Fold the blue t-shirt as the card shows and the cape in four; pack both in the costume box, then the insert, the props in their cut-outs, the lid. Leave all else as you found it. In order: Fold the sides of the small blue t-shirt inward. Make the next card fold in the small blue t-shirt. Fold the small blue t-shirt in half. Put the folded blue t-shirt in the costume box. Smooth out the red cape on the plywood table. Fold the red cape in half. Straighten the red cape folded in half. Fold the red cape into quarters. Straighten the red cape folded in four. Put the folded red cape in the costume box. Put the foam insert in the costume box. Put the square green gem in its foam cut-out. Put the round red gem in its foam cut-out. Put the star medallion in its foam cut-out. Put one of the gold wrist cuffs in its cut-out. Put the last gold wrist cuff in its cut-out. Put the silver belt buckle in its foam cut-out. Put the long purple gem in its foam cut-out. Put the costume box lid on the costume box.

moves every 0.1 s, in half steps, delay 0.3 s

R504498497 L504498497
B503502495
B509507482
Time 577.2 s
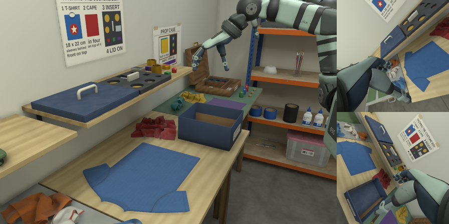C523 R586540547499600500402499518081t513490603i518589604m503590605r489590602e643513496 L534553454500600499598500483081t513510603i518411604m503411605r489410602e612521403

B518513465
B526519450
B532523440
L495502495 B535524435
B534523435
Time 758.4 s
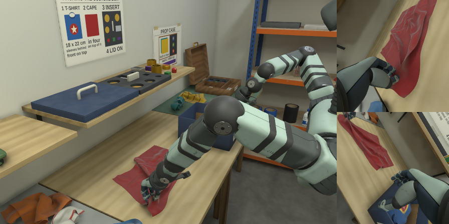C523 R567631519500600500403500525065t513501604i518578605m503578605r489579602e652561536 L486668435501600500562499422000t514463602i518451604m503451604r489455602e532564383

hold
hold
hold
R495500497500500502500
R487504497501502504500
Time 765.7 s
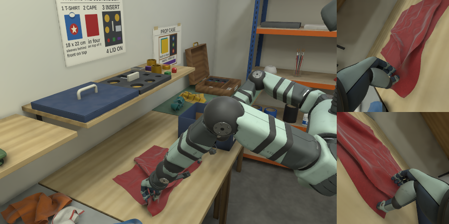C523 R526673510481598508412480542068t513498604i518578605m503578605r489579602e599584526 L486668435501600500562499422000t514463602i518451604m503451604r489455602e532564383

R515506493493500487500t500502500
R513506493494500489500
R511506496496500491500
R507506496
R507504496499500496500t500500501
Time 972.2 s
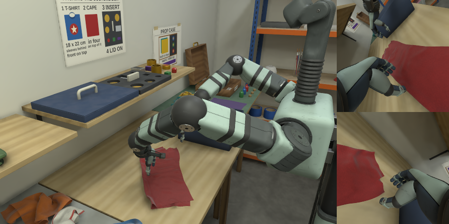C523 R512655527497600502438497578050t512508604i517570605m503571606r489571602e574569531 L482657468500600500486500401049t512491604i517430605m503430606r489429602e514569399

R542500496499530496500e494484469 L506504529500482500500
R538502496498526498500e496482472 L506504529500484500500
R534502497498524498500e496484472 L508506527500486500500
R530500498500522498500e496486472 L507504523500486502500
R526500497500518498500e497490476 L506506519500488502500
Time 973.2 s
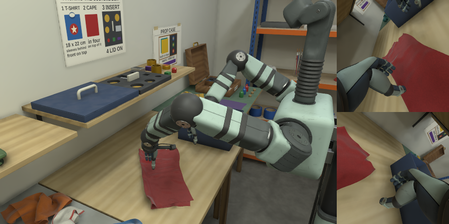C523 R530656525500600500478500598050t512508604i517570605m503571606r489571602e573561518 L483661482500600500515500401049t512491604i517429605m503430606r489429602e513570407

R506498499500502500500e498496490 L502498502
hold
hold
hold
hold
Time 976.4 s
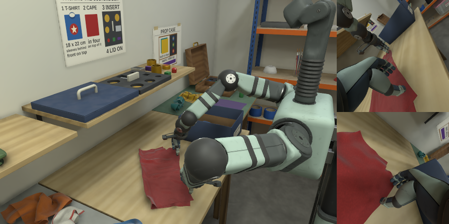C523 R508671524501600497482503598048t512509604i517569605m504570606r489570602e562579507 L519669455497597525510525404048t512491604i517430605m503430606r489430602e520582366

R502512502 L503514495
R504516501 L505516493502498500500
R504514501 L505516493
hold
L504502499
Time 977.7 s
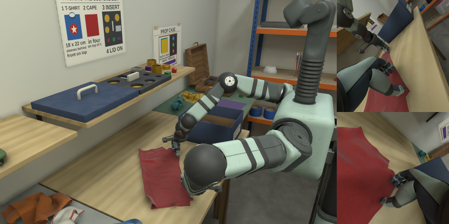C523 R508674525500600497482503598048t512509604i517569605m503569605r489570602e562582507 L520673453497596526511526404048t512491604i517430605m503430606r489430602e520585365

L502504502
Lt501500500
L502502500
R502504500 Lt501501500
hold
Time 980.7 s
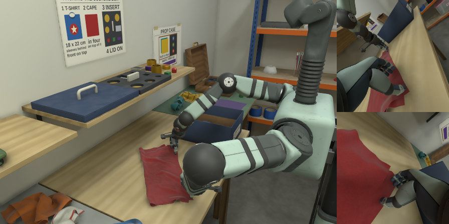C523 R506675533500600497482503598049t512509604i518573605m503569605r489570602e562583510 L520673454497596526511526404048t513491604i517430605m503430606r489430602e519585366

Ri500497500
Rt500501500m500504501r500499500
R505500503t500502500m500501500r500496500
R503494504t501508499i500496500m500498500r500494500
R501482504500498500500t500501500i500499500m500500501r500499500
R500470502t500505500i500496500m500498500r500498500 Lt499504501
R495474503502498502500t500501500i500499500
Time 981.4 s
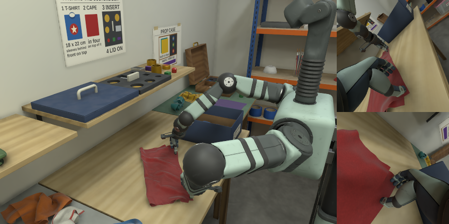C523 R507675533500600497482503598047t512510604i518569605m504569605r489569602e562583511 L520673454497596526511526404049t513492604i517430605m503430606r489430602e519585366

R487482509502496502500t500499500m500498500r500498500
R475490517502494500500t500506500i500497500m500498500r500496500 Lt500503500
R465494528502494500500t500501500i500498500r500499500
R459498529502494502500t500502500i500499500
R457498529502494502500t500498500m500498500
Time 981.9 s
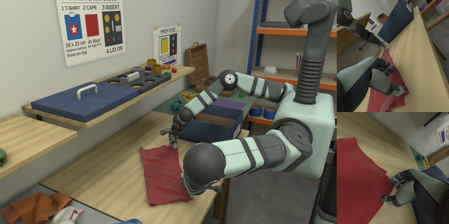C523 R504669535500600498479502598040t513514604i517566605m504567605r489565602e562581510 L520673454497596526511526404049t512492605i517430605m503430606r489430602e519585366

R464500526502496502500
R475504517502496502500
R483516507502498502500i500499500
R490528502 Lt499503499
R496528499
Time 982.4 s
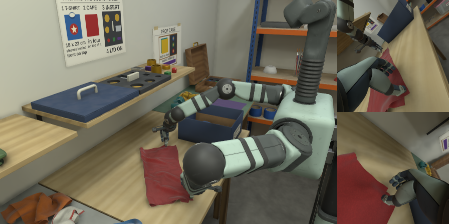C523 R493669542500600500475500597036t513516604i517564605m504564605r489564602e560591507 L520673454497597526511526404049t513492605i517430605m503430606r489430602e519585366

R498518498
R502508500502500502500 Lt499503500
R504502499
R504502501500500500500
Lt500502501
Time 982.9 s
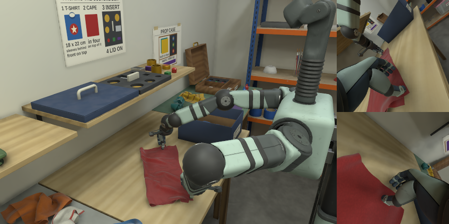C523 R490675543500600501474499597036t513515604i517563605m504564605r489564602e559600504 L520673453497597526511526404049t513492604i517430605m503430606r489430602e519585366

Rr500499500
R506500499t500501500r500497500
R505498497t501506500i500497500m500498500r500495500 Lt500502500
R505498497t500501500i500499500r500498500
R505498497m499500500r500498500
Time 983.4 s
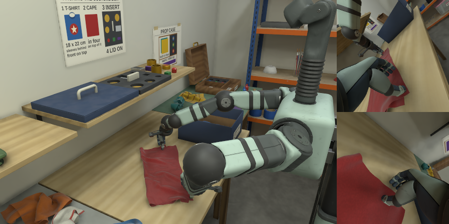C523 R490675543500600502474498597036t512515604i517563605m504564605r489564602e559601504 L520673453497597526511526404049t512491605i517430605m503430606r489430602e519585366

R505498497t500504499i500498500m500498500r500497500
R505498497t500501500i500499500m500498500r500498500
R505498497t500504500i500496500m500495500r500497500
R505498497i500496500m500495500r500497500
R505500495t500503500m500495500r500497500
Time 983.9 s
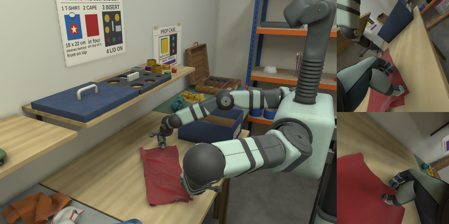C523 R491675541500600502474498597029t513519604i517561605m503562605r489558602e559599504 L520673453497597526511526404049t513491605i517430605m503430606r489430602e519585366

Rt500503500i500496500m500495500r500497500
R503498495t500503500i500496500m500495500r500497500
R505498495t500503500i500496500m500496500r500497500
Rt500503500i500496500m500496500r500496500
R505500497t500503500i500496500m500497500
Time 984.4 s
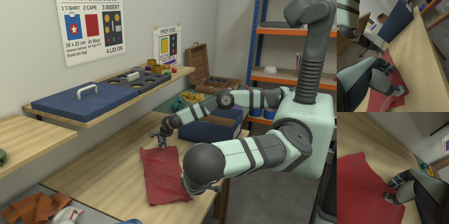C523 R491675540500600502474498597021t513523604i517556605m503555605r489555602e559598504 L520673453497597526511526404049t513491605i517430605m503430606r489430602e519585366

R505500497t500503500i500496500m500496500r500496500 Lt500501500
R505498497t500503500i500496500
Rt500503500
R504498499t500501500i500499500r500498500
Rt500507498i500496499m500497499r500495500
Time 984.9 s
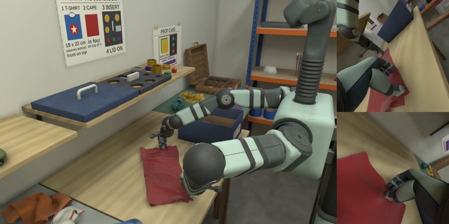C523 R491675539500600502474498597010t513527604i517551605m503549605r489550602e559598503 L520673453497597526511526404049t513491604i517430605m503430606r489430602e519585366

Rt501513495i500492497m500495498r500495500
Rt501515495i500491497m500495498
Rr500498500
Rm500496498
Rt501512495i499492497m501495498r500498500
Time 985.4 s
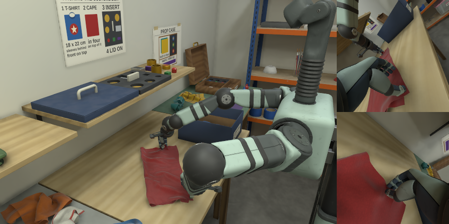C523 R491674539500600502474498597000t513533603i517546604m503546605r489544602e559597503 L520673453497597526511526404048t513491604i517430605m503430606r489430602e519585366

Lt499501500
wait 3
R504492501
R504482501
R507472503500502500500
R509466502
R513464503500504500500
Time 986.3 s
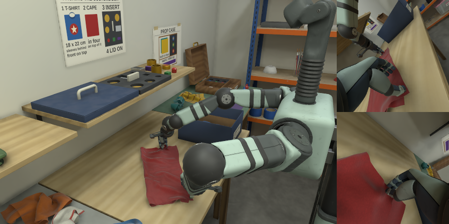C523 R491673539499600502474498597000t513534603i518546605m504545605r489541602e559596504 L520673453497597526511526404048t512491604i517430605m503430606r489430602e519585366

R517466505
R526470507500504500500
R530474508500504500500
R528480507500504500500
R521488504 Lt500501501
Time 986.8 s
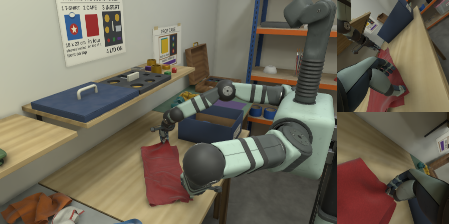C523 R493666539500600502476498597000t513534603i518546605m504545605r489541602e560588505 L520673453497597526511526404048t512491604i517430605m503430606r489430602e519585366

R513494502
L502504500
R502498502
hold
hold
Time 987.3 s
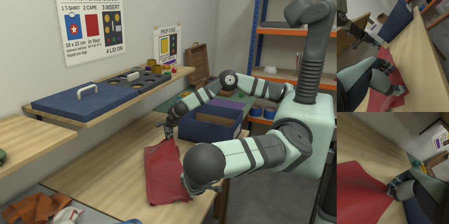C523 R499661540500600502479498598000t513534603i518546605m504545605r489541602e562579509 L520673453497597526511526404048t512491605i517430605m503430606r489430602e519585366

R509506502498502500500 Lt500501500
R517512503 Lt500501499
R524522505500504500500
R526530505500506500500
R523538503500506500500
R517538503500504500500
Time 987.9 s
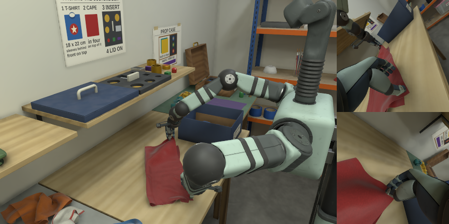C523 R502664541500600502481498598000t513534603i518546605m504545605r489541602e563579511 L520673453497597526511526404048t512491604i517430605m503430606r489430602e519585366

R513532502
R508522500500502500500
R504512501
Lt501501501
hold
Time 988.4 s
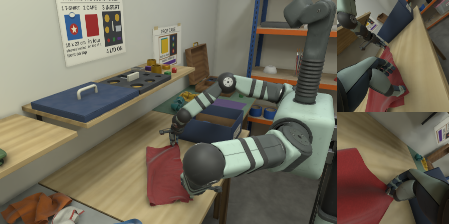C523 R505673542500600502484498599000t513534603i518546605m504545605r489541602e562584512 L520673453497597526511526404048t512491604i517430605m503430606r489430602e519585366

hold
Rt501511496i499493497m500496498r500501500
Rt500503499i500499499m499501499r500506500
Rt499493501i500506500m499507500r500512500
Rt499490502i500509501m499509501
Rt499489502i500509501m500508501
Rt500494501i500505501r500505500
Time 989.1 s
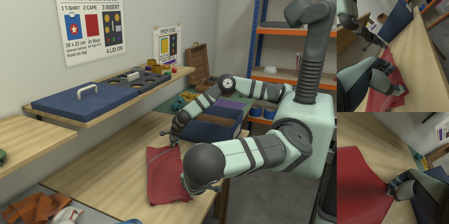C523 R505674542500600502484498599000t513534603i517546605m504546604r489544602e562585512 L520673453497597526511526404048t513491605i517430605m503430606r489430602e519585366

Ri500501500m500501500r500503500
Lt500501500
hold
R503498504
L502502500
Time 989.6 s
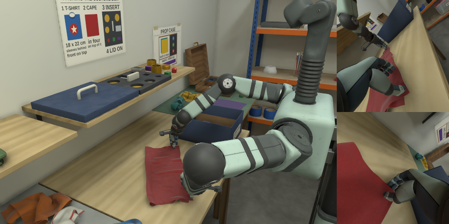C523 R505674542500600502484498599019t512524605i517555605m503555605r489555602e562585512 L520673453497597526511526404048t513491605i517430605m503430606r489430602e519585366

R501498504
R501496504t500498500i500503500m500503500r500503500 L502500500
Rt500494500i500506500m500506500r500506500 L502496500
R504488501t500494500i500507500m500507500r500506500 L500488502498502500500
R504474501 L499478504
R504464501i500502500m500502500 L493468507496500501500t500499500
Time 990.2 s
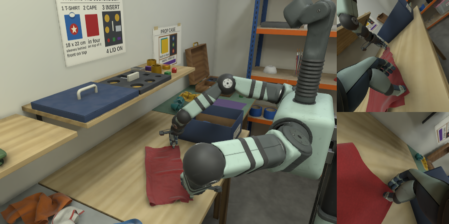C523 R505673542500600502484498599021t512523605i517556605m503556605r489557602e562584512 L520673453497597526511526404049t513491605i517430605m503430606r489430602e519585366

R506460499 L489464508
R507462496t500498500i500501500m500501500r500502500 L482466514496500499500t500501500i500499500r500499500
R513470493t500494500i500505500m500505500r500505500 L474474522492500500500t500501500
R522476489498500500500t500494500i500506500m500506500r500506500 L462480534490500500500
R532478485 L451482549490500500500
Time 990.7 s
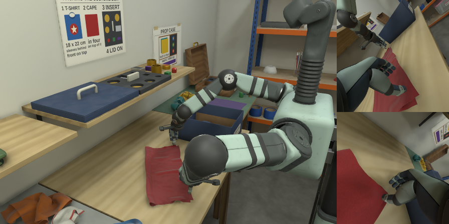C523 R506665542500600502484498599032t512518605i517562605m503562605r489562602e564577513 L518666455497597523510523403049t513491605i517430605m503430606r489430602e520578367

R541480481498502500500 L443484561490500500500
R546484476 L441486563489500498500
R546486476t500498500i500502500m500502500r500502500 L443490561491500498500
R545490479500502498500t500496500i500503500m500503500r500503500 L446494556492500500500
R543492479 L449498551492498502500
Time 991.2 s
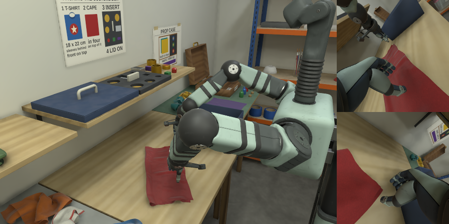C523 R512660539499600501485499599043t512512605i517567605m503568605r489568602e567570514 L506662465498599515510515402050t513492605i517429605m503430606r489429602e517570382

R542494477498502500500 L453500548492498500500
R541496480 L458502543492500500500
R535496483500502500500 L464502536492500502500
R530496486 L469502529494500501500
R524498489 L476502523496498501500
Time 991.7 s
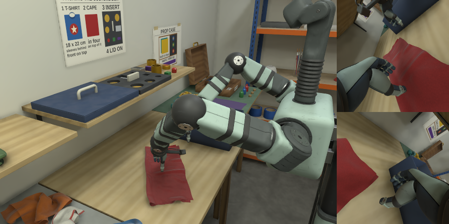C523 R524657531499600500486500599050t512508605i518570605m503571605r489571602e572561516 L490661481500600506511506401050t513492605i517429605m503430606r489429602e513570405

R519498492 L483502518496498501500
R515498495 L490500512
R509500496e497506507 L497500505
L500500500500500500500
R502500500
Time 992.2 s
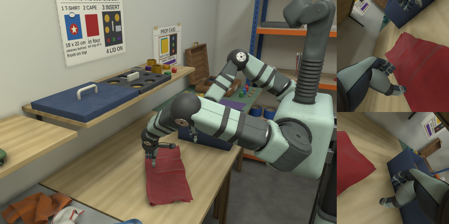C523 R530657528500600500487500599050t512508605i518570605m503571605r489571602e573559516 L482662488500600501512501401050t513492605i517429605m503430606r489429602e513572413

hold
hold
L502506500
L502514500e492522502
L500524500500498500500e493526504
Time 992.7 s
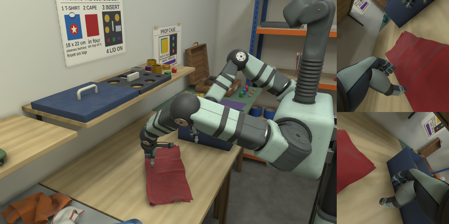C523 R531657528500600500487500599050t512508605i518570605m503571605r489571602e573560517 L482662488500600500512500401050t513492605i517429605m503430606r489429602e513572413

L498530500
L498532502500498502500
L498532502502498502500
L500526500
L502518498500498500500
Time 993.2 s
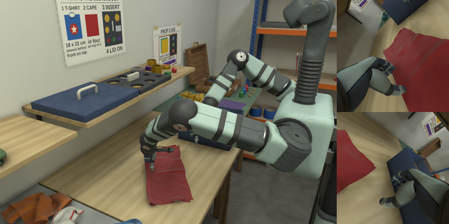C523 R531657528500600500487500599050t512508605i518570605m503571605r489571602e573560517 L481669488500600501513501401050t513492605i517429605m503430606r489429602e511578414

L502508500
hold
hold
L502498500
hold
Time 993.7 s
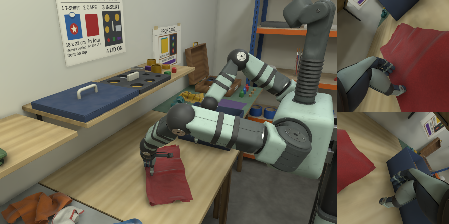C523 R531657528500600500487500599050t512508605i518570605m503571605r489571602e573560517 L481674488500600501514501401050t513492605i517429605m503430606r489429602e510581415

L502502500
L502506500
L502506500
L502506500
L502506502
L504508499m501499500
L504508499
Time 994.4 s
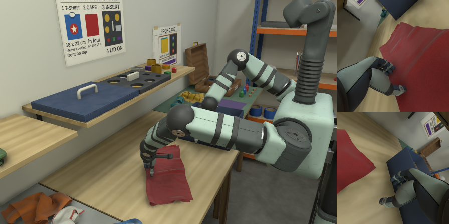C523 R531657528500600500487500599050t512508605i518570605m503571605r489571602e573560517 L481675488500600501514501401050t513492605i517429605m503430606r489429602e510582415

Lt500499500
hold
L504510497m500498500
Lt500498500
L504508497
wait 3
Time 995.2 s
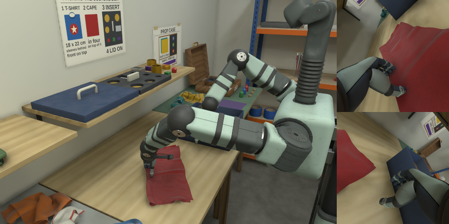C523 R531657528500600500487500599050t512508605i518570605m503571605r489571602e573560517 L481675488499600501514501401051t512493604i517429605m504429605r489429602e510582416

Lt501498500
Lt500499500m500499500r500502500
Lt501492500i500504500m500502500r500505500
Lt501484499i500509500m500505500r500505500
Lt501478497i500512499m500506499
Lt501479496i500511498m500507499r500504500
L502508500i500509498m500507499r500507500
Lt500497500i500506500r500508500
L503508495t500502501i500503500m500504500r500507500
Lt500504502i500502501m500502501r500505500
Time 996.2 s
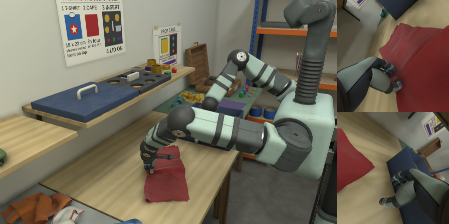C523 R531657528500600500487500599050t512508605i518570605m503571605r489571602e573560517 L481675489499600501514502401022t513473602i517440604m504436604r489436602e510582416

Lt500504502
L503510495t500504501i500501500
Lt500506501i500499500m500499500r500498500
Lt499508501i500497500m500498500r500494500
Lt499509502i500496501m500497501r500493500
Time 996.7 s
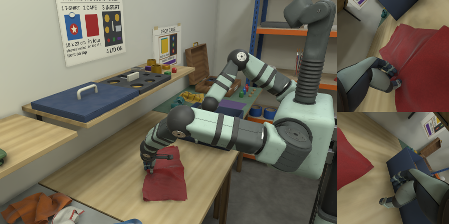C523 R531657528500600500487500599050t512508605i518570605m503571605r489571602e573560517 L480675489499600502514502401020t513474603i518442605m504441605r489444603e510583416

L503510495t499509502
Lt500510502i500496501m500497501
Lt500505501i500501500m500501500r500502500
L503510495i500501500
Lt500500501i500504500m500504500r500504500
Lt500497500i500503500m500501500r500506500
Lt501489497i500507498m500503499
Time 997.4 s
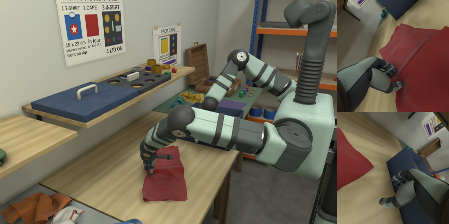C523 R531657528500600500487500599050t512508605i518570605m503571605r489571602e573560517 L480675489499600502514502401027t513479604i518439605m504439605r489439603e510582416

Lt502481494i500511497m500505498r500505500
L504508497i500511497
hold
L505506497t500494498i500506499m500503500r500502500
L505508497t500495499
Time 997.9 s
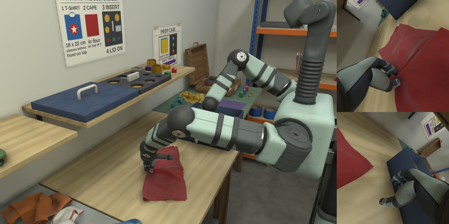C523 R531657528500600500487500599050t512508605i518570605m503571605r489571602e573560517 L480676489499600502514502401009t513467601i518447604m504445604r489446603e510583416

Lt501494499i500506499m500503500r500502500
Lt501493498i499507498m500503499r500502500
Lt501493497m500504499r500503500
L504510497t501493497i499508498
Li500508498
Lt501492497
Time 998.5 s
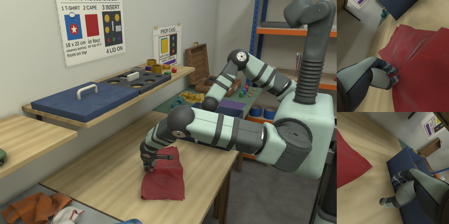C523 R531657528500600500487500599050t512508605i518570605m503571605r489571602e573560517 L480675489499600502514502401001t513462601i517450604m504448604r489450603e510583416

Li500508497m500504499r500501500
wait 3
Lt501491497
hold
L505508495502502500500
L503508495506502499500i500509497m500504499r500501500
L503506495513504495500t501491496
L505502495523506493500m500505499
L505500495529508494500i499510497
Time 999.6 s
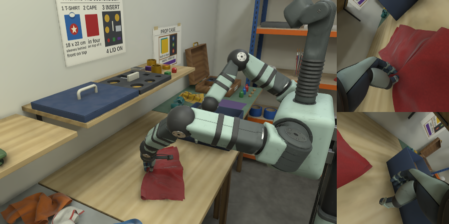C523 R531657528500600500487500599050t512508605i518570605m503571605r489571602e573560517 L480675489499600503514503401000t514462601i517450604m504449604r489452603e510583415

L503498495530508496500
L501494496532508496500t501490496r500501500
L503492495531508494500i500510497m500504499
L501492496527506494500
L502496498520506496500t501489495i499511496r500501500
